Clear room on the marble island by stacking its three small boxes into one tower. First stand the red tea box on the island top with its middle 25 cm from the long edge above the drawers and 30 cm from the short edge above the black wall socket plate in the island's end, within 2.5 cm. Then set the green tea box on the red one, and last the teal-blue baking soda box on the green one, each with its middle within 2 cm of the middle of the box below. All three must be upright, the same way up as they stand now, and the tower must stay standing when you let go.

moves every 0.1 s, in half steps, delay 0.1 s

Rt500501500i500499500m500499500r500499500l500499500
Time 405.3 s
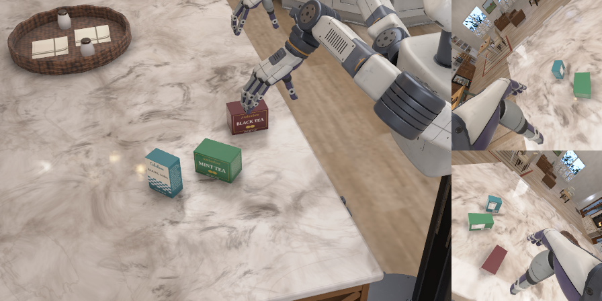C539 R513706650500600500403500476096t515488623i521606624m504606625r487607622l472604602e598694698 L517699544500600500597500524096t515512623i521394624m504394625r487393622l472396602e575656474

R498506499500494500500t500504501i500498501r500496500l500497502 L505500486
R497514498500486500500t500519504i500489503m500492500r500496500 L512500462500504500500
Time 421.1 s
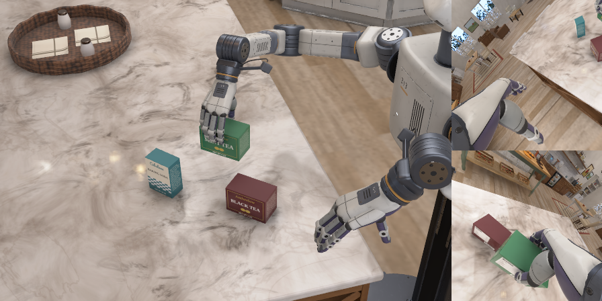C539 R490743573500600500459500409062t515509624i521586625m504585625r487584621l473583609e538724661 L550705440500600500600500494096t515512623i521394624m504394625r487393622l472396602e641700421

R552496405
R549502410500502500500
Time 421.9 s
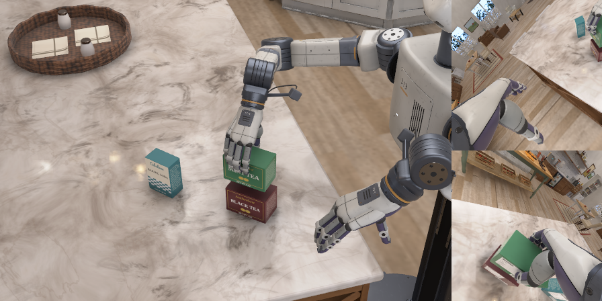C539 R505746546500600500458500409062t515509624i521586625m504585625r487584621l473583609e529726644 L550705440500600500600500494096t515512623i521394624m504394625r487393622l472396602e641700421

hold
hold
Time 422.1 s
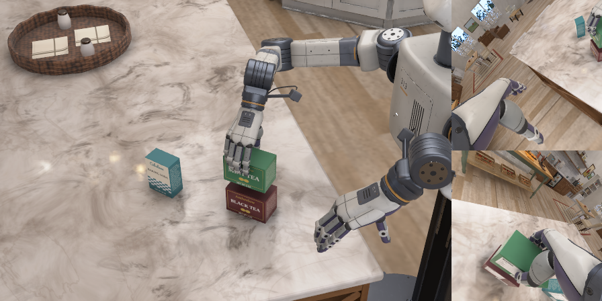C539 R505746546500600500458500409062t515509624i521586625m504585625r487584621l473583609e529726644 L550705440500600500600500494096t515512623i521394624m504394625r487393622l472396602e641700421

R503522500
R504542501500502500500
R504546501
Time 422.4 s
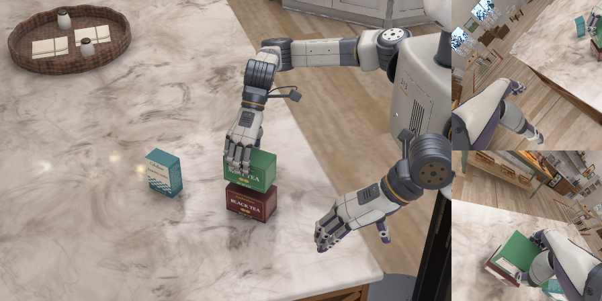C539 R505747546500600500458500409062t515509624i521586625m504585625r487584621l473583609e529727644 L550705440500600500600500494096t515512623i521394624m504394625r487393622l472396602e641700421

R502528501
R500514500
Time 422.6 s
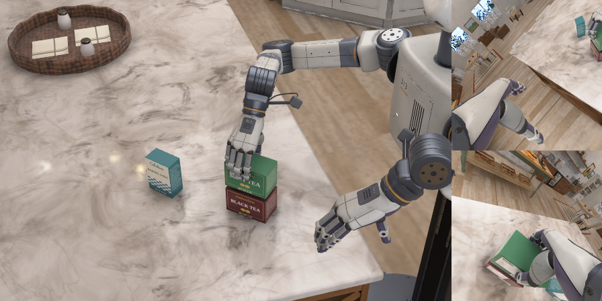C539 R506752546500600500458500409062t515509624i521586625m504585625r487584621l473583609e530729645 L550705440500600500600500494096t515512623i521394624m504394625r487393622l472396602e641700421

hold
hold
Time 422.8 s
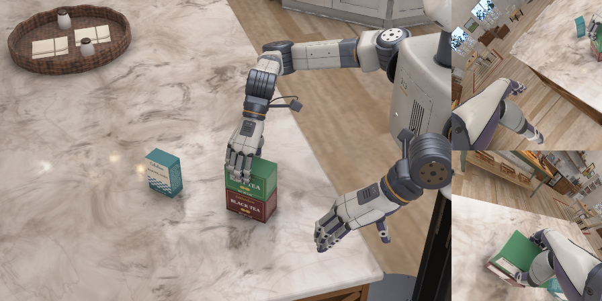C539 R506754546500600500458500409062t515509624i521586625m504585625r487584621l473583609e530730645 L549705440500600500600500494096t515512623i521394624m504394625r487393622l472396602e641700421

hold
Rt500515499i500493500m500495500r500498500
Rt499500500i500499500m500499500r500499500l500501500
R500498500t500498500i500502500m500502500r500502500l500502500
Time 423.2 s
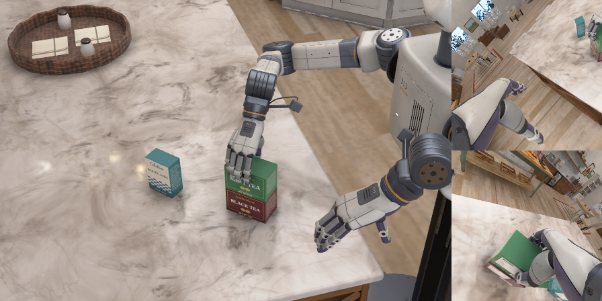C539 R506754546500600500458500409063t515508624i521586625m503585625r487584621l473583609e531730645 L550705440500600500600500494096t515512623i521394624m504394625r487393622l472396602e641700421

Rt500497500i500504500m500504500r500505500l500505500
Rt500491500i500511500m500511500r500511500l500511498
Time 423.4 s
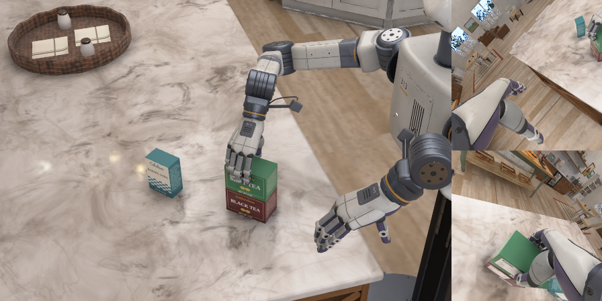C539 R506754546500600500458500409067t514505624i521588625m503586625r487585621l473584609e531730645 L550705440500600500600500494096t515512623i521394624m504394625r487393622l472396602e641700421

Rt501484499i500516499m500517500r500516500l500515495
Rt501488500i500510500m500512500
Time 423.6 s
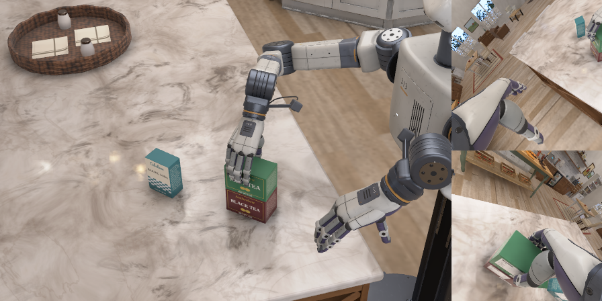C539 R506754546500600500458500409080t514500624i521595626m503593626r487593622l473592608e530730645 L550705440500600500600500494096t515512623i521394624m504394625r487393622l472396602e641700421

Rl499507497
Rt500501500
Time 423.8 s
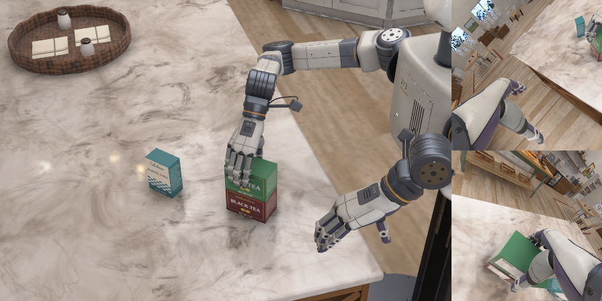C539 R506754546500600500458500409096t515490624i521603625m503602626r487601621l473600604e530730645 L550705440500600500600500494096t515512623i521394624m504394625r487393622l472396602e641700421

R500484500
R500460500m501500500
